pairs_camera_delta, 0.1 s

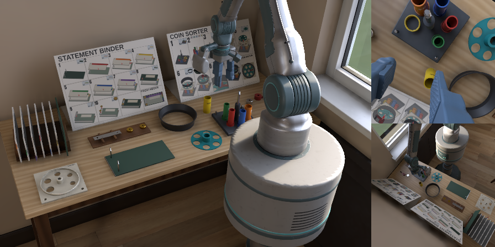R 132 -165 1766, -2 81 58, -76 37 -54, 53. Base. Camera 1076, 3 -81 -59

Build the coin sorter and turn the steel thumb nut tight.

position x=-31 y=+4 z=+21 rotation rx=+0.1 ry=+14.2 rz=+10.3 | base forward=+0 left=+0 turn_left=+0.0
